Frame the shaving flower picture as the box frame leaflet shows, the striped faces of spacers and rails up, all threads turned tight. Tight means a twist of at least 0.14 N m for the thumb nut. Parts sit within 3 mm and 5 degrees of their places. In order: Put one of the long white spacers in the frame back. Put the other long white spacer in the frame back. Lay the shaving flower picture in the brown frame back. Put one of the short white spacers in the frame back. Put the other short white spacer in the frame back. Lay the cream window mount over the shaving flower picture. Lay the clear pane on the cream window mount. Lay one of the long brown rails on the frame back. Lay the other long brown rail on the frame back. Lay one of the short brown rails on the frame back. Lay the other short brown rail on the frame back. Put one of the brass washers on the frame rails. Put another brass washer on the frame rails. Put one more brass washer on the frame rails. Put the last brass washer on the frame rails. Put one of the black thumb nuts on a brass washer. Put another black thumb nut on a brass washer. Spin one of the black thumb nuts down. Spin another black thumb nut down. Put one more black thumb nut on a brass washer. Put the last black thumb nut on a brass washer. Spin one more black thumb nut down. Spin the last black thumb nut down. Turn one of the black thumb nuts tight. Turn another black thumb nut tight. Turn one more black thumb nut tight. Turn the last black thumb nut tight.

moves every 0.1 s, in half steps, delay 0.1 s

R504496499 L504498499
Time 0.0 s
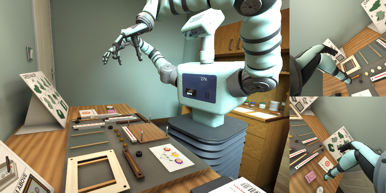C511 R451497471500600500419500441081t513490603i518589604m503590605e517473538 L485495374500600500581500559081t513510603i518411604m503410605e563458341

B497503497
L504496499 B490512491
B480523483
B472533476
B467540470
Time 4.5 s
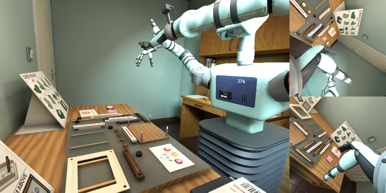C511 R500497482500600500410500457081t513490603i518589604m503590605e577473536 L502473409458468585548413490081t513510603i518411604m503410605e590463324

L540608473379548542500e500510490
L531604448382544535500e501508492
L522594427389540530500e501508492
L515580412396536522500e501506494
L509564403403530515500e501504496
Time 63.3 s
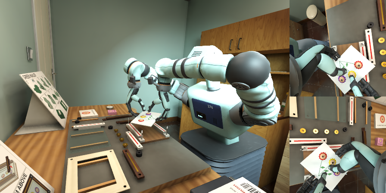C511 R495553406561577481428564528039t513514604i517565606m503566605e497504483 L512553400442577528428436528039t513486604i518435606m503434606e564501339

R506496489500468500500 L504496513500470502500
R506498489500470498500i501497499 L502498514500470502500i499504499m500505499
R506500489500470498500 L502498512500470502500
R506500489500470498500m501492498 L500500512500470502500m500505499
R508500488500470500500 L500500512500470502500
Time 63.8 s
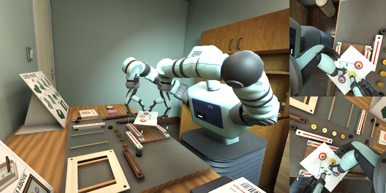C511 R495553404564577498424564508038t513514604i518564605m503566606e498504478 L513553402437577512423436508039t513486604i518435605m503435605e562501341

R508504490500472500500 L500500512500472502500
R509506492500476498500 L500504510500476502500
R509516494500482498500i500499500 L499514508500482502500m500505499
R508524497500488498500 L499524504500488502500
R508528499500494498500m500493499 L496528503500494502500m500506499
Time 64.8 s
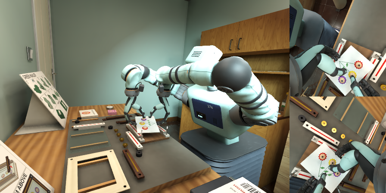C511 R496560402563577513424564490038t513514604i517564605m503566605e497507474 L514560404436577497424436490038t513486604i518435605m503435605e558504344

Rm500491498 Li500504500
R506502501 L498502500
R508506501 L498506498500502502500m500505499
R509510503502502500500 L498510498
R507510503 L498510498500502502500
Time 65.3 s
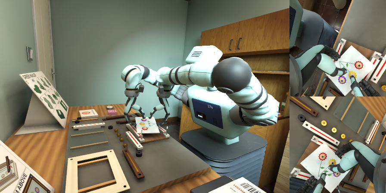C511 R496561402563577513424564490038t513514604i517564605m503565605e496508474 L514561404436577497423436491038t513486604i518436606m504435606e557505344

R506510501500502498500m501491498 L498508498
R506508501t500497500i500503500m501494498 L498506500t500503501i499500500m500502499
R504504501m501495499 L500502500t500503500i500499499
R502502502i500504500m501496499 L504498501i500498499m500501498
R498500500i500502500 L506498501i500498500
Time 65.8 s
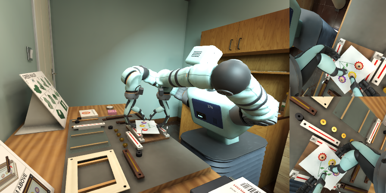C511 R495564402563577512424564491040t513512604i518567605m504563604e496509474 L514564404436577498424436491041t513488605i518436605m504434605e557506343

R496498499m500499500 L508496501
R496496499m500504501 L510494500i500498501m500498501
R496492501m499506501 L508492501m500497501
R498488502 L504490501i500499500m500497501
R500486502 L504486501
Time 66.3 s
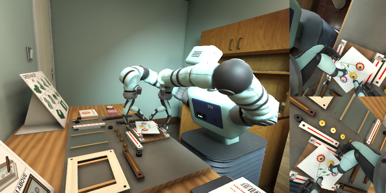C511 R494563402563576512424564491043t513512604i518568605m503566605e496509473 L515563404436576498424436491044t513489604i518433606m504433605e558505343

R502486502 L504484501
R504488499m500501500 L502488502
Ri500499500
hold
hold
R503488506500506500500t500501500
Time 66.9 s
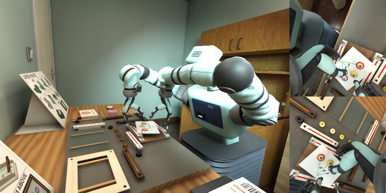C511 R494561402563576512424564491044t513512604i518568605m503568605e496508473 L516561405436576498424436491044t513489604i518432605m504433605e558504343

R504480510500516500500t500506500i500496500m500498500
R505480515500530500500t500502500i500498500
R508484523500546500500t500504500i500498500
R511490529500556500500t500509499i500494500m500496500
R511492530500560500500t500501500i500499500m500499500 L502496500t500497500i500503500m500502500
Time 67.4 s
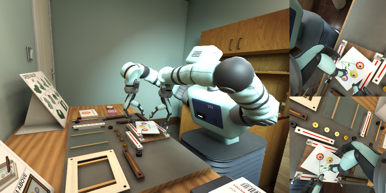C511 R495558404564576497424564509038t513515604i517565605m503566605e496506479 L516561405436576498424436491044t513489604i518432605m504433605e558504343

R511494530500562500500t500497500 L502488498500506500500t500496500i500502500m500501500
R513498530502564500500i500503500 L499482494500516500500t500491500i500505500m500503500
R513500530502564500500 L494482487500532500500t500499500i500501500m500501500
R515500528500564500500e503500538 L490486479500548500500t500494499i500505499m500503499
R515500528500564498500 L488488476500558500500t500503500i500499500m500501500
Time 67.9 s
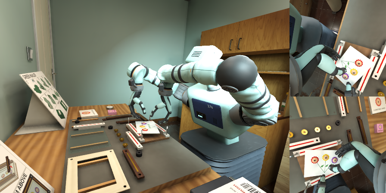C511 R497557412551577461442564550038t513514604i518564605m503565605e496507491 L515558403436577507423436501035t513483604i518436605m504435605e560503341

R515500528502564498500 L485490474500562500500i500499500
R515502526502560500500 L483492473500564500500m500499501
R514502522500554500500 L483492473500566502500
R511500518500542500500 L483494475500566502500
R508500513502530500500 L483494475498564502500
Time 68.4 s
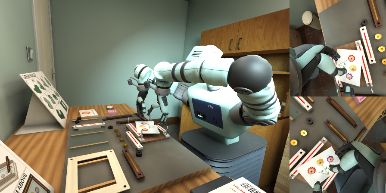C511 R500558419519576438482565574038t513514604i518565605m503565605e497508501 L510556397454576545440436548038t513486604i518436605m504435605e565504335

R505498505502516500500 L482494477498566502500
L482494477500566500500
L482498479500562500500
L485500482500556502500
L490508488500540502500
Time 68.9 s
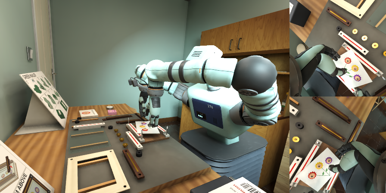C511 R500559420513577437490564576038t513514604i518565605m503565605e497508502 L505556391487576563479436573038t513486604i518436605m504435605e564504335

L497514492500524500500
L499510496
L502502500
hold
hold
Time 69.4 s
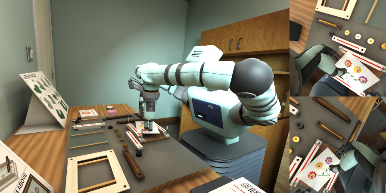C511 R500559420513577437490564576038t513514604i518565605m503565605e497508502 L504558389497576565490435576038t513486604i518436605m504435605e564506335

R504506501 L502506500
R504516501 L502514500
R502518500 L502516502
R502514500 L502514502
R502510502 L504512499
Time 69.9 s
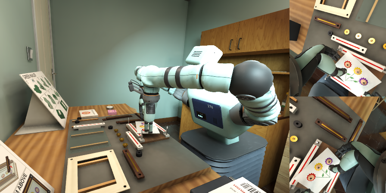C511 R501562420513577437490564576038t513514604i518565605m503565605e496510502 L504562389497576565490435576038t513486604i518436605m504435605e563508335

R502508502 L504510499
R502504500 L502504500
hold
hold
hold
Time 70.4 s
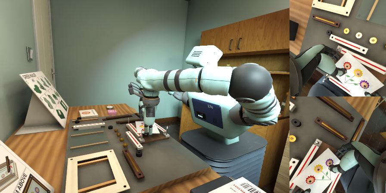C511 R501564420513577437490564576038t513514604i518565605m503565605e496511502 L504564389497576565490435576038t513486604i518436605m504435605e563509334

R504496497 L503498504
R503498495 L501498506
R503498495 L501496506
R503496493 L501496506
R503496493498500500500 L503498506
R503496495 L503496506
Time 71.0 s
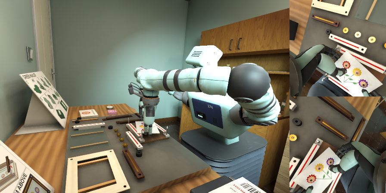C511 R501564419513577437490564576040t513514604i517566605m503566605e496511500 L504564390497576564490436576039t513486604i518435605m504434605e562508335

R503490495m500498500 L501490506m500502500
R501482496i500498500m500497500 L503484504
R500476498500496500500 L505478503500496502500m500504499
R499476496500490500500m500495500 L509474503500492502500i500502500m500505499
R495482495498484500500i501497501m501495500 L511480502500486500500
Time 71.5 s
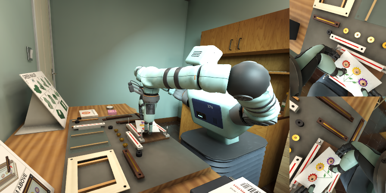C511 R500561418514577437489564576040t513514604i517566605m503567605e496509500 L504561391495577564489436576040t513486604i518434605m504432606e563506335

R491490494498480500500i501497500m501494499 L513490504502480500500m500506499
R490494492500476500500 L515494505502476500500
R490496492500476500500m500493499 L515496505500476500500i500503500m500507499e506496497
R492498491498478500500 L513498506500478500500
R495500493498480500500i499497500m500493499 L511500506502482500500m500508498
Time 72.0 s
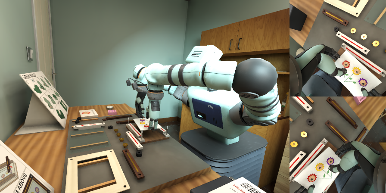C511 R498559417527577442474564573040t513514604i518565605m504567606e496508499 L507559391483577561474436572040t513486604i517435605m503433606e565505334

R497504492498486500500m500492499 L507504505502486502500i501503500
R499508494498490500500 L505508505500490502500m500508498
R501506496 L505506505m500508499
Ri500497499m500492498 Lm500508499
Rm500492498 L501498504502500500500m500508499
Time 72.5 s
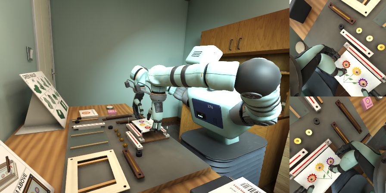C511 R496561417532577444467564570039t513514604i518565606m504566606e496509498 L508560391477577559467436570039t513486604i518435606m503434605e566506333

Rm500491498 Lm500509498
hold
Li499503499m501509498
R501502496498498500500 L501502506502498502500
R501506496498496500500i500499500 L501506506502496502500
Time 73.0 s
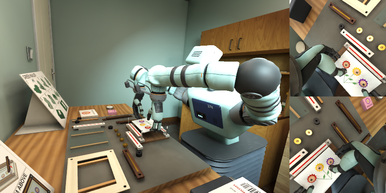C511 R496561417532577444467564570039t513514604i518564605m503565605e496509498 L508560391477577560467436570039t513486604i518436605m503434605e566506333

R503506495 L501508506m501509499
R503506495m500491498 L501506506i500502500m500509499
R503506495 L499506506
R503506495 L499506504m500510498
R506506497 L501504506
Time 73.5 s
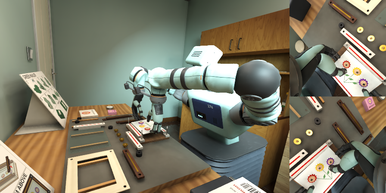C511 R496563416533577445466564569039t513514604i518564605m503566605e496510498 L508563391476577559466436569039t513486604i518436605m504434606e565507333

R508506497 L503504506i500501500
R508506497i500500501m501490498 L501508506
R505508495 L499510504
R503510495m501492498 L499510504
R504512497m500504501 L500508502m500496501
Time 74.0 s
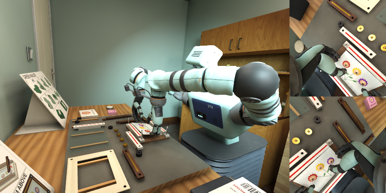C511 R496565416533577445466564569035t513514604i517566606m504557604e495511498 L508565391476577560466436569035t513486604i517435605m504443604e565508332

R504514497m500507502 L500512502m500492501
R502508500i501496499m499507501 L502508502m500492501
R502506500500498500500m500505501 L502506502i500504500
R502504502t500497500i501499499m500505500 L504502499t500503500i500501500m500495500
R500502502 L504502497
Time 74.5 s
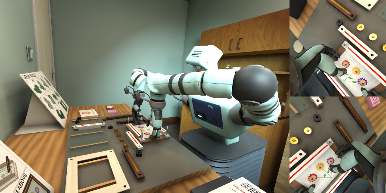C511 R496568416533577445466564569039t513514604i518565605m504565605e494513497 L508568391476577560466436569039t513486604i518434605m504436605e564510332

R499500504i500501500 L503500495i500499500
R499498506i500502500 L505498493
R499496506i499502500m500503500 L507496493i500498500m500499501
R499494506m500503500 L505494495i500498500m500498501
R499490506i499502501m499502501 L504490497i500498500
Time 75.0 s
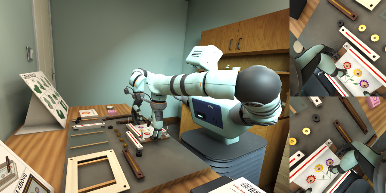C511 R495568417533576445466564568043t513511604i518566605m504567605e495513499 L509568390476576560466436568043t513489604i518434605m504433605e565510331

R501486504i500501500 L504486499
R502484502m500499500 L504486499
R502486500 L502486500m500501500
R502492500 L502490500
hold
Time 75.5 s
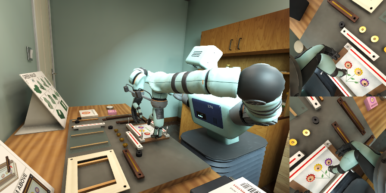C511 R495566418533576445466564568044t513511604i518567605m503568605e495512499 L509565390476576560466435568044t513489604i518433605m504432605e566508331

hold
R494488499502502502500t500505500i500495500m500495500 L505486495496506499500
R481478497507502505500 L510474486493516497500
R459480495516502509500 L516470473487532496500
R434488491525502514500t500504500i500496500m500495500 L522470462479548496500
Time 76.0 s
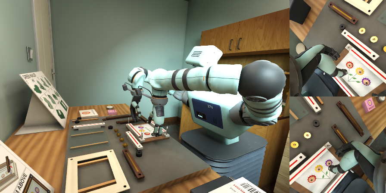C511 R493564418532578446465562570038t513514604i518564605m504564605e496510498 L510563388480578559469438572044t513489604i518433605m504433605e567506331

R410496487532504519500t500503500i500496500m500495500 L527470455473556497500
R396504484537504524500t500503500i500496500 L530468452471560499500
R391508483541504525500t500503500 L532468452472562503500
R392510485541504525500t500500501i500500501m499500500 L534468451472564505500
R402510487536504522500t500505500i500497500m500498500 L534468451473564509500
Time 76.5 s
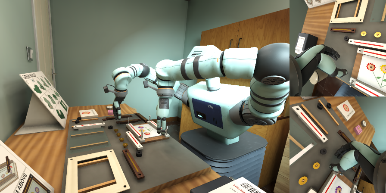C511 R467564415516595473460531586028t513518604i518559605m504559605e497505475 L518555375508591541513458590044t513489604i518432605m504433605e575496331

R415508489530502521500t500499500i501500500m500501500 L534468453474562513500
R437504491524502518500t500507499i500495499m500498500 L534470453476562514500
R459502495517502513500t500501500i500501500m500501500 L534470453479562518500
R479500498 L535470455481560520500
R496500501503498504500t500498500m500501500 L534472460483556519500
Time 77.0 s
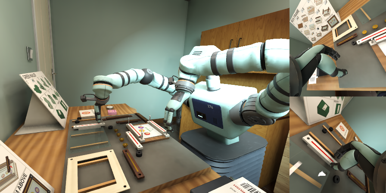C511 R444567413501600499460501592023t513522604i518557605m503558605e503515449 L528547359510599509572487568044t513489604i518432605m504433605e601494321

Ri500501500 L527476469489544516500
L519484478494532511500
L508492488497516505500
L502496498
L500496502500500500500
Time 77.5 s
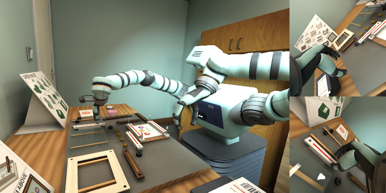C511 R444567413500600500459500591026t513520604i518558605m503559605e503516448 L533543351500600500590500543044t513489604i518432605m504433605e614500315

L501496504
hold
hold
R503496506
R503498508 L501496504
hold
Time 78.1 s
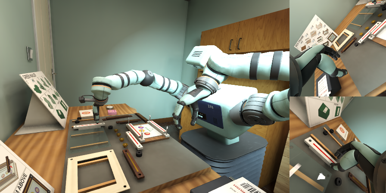C511 R444567413500600500459500591026t513520604i518558605m503559605e503515449 L533543351500600500590500543044t513489604i518432605m504433605e613500315

hold
R503496504
hold
R503504504
R503516504
R503524504
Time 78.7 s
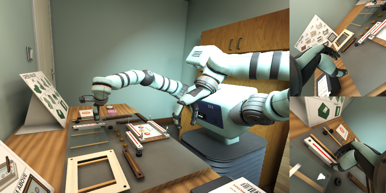C511 R444568413500600500459500591026t513520604i518558605m503559605e503515449 L533543352500600500590500543044t513489604i518432605m504433605e613500315

R503526506
R503520506t500504500i500496500m500496500
hold
Rt500504500i500495500m500495500
Rt500504500i500495500m500495500
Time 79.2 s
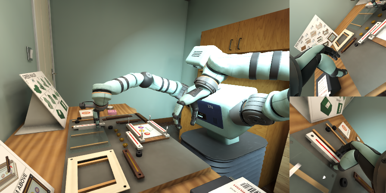C511 R444574413500600500459500591021t513523604i518556605m503556605e501518450 L532543352500600500590500543044t513489604i518432605m504433605e613500315

Rt500499500i500495500m500495500
Rt500501500i500499500m500499500
Rt501509498i500496498m500499499
Rt501516495i499493497m500498498
Rt501517495i499491497m500496498
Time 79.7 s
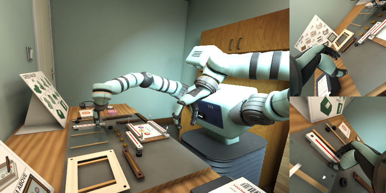C511 R444573413500600500459500591017t513524604i518553605m503553605e501518450 L533543352500600500590500543044t513489604i518432605m504433605e613500315

Rt501516495i499490497m500494498
Ri500489497
hold
hold
R503484504
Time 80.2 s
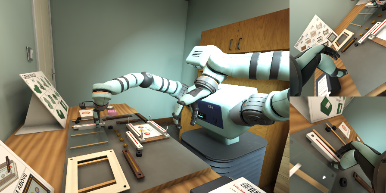C511 R444573413500600500459500591015t513525604i518553605m503553605e501518450 L533543352500600500590500543044t513489604i518432605m504433605e613500315

R505466503
R513446506
R526434510
R553432515
R581438522
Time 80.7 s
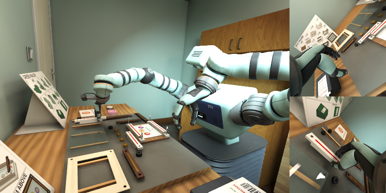C511 R447563414500600500459500591015t513525604i518552605m503553605e503511451 L532543352500600500590500543044t513489604i518432605m504433605e613500315

R600450527500498500500
R608466528502496500500
R612482527
R614494527502498498500
R615496529
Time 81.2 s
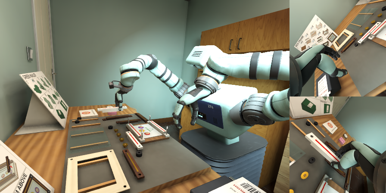C511 R476552420498600500457499590015t513525604i518552605m503553605e508490469 L533543352500600500590500543044t513489604i518432605m504433605e613500315

R610496527502498498500
R600500525
R583506520
R551518513500500498500e486516500
R521528506
